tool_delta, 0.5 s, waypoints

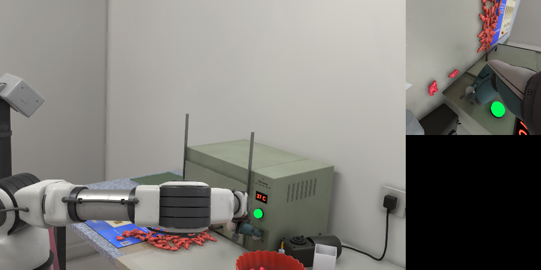R 198 618 1407, 75 52 40, -60 31 73, 6, tips 15 32 124, 15 61 125, 7 45 63, -10 43 56. Camera 693, 1 21 98, 100 -6 0

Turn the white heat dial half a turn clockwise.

R500500500500500500494t503499500i500500500m500500500r500500500
